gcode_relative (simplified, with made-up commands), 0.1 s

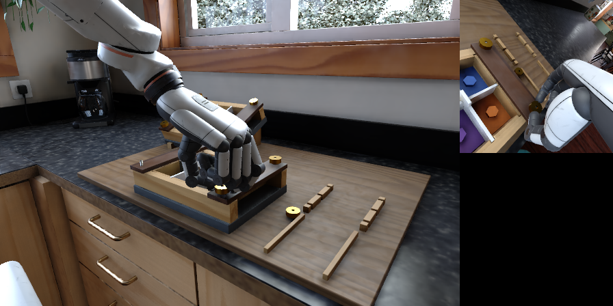R 475 -15 88, 0 0 -100, 50 -87 0, 9, tips 24 45 154, 25 90 157, 9 61 105, -14 57 93, -30 56 84. Base. Camera 146 -382 334, 65 68 -33, 71 -70 -3

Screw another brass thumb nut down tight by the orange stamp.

G91 G1 X0.3 Y0.9 Z-0.2 A0.2 B0.2 C-10.9 S0.0
M100 (thumb) 1.1 3.3 -1.7
M100 (index) 1.2 -2.7 -1.7
M100 (middle) 0.0 1.1 -0.7
M100 (little) 0.1 1.0 -1.5
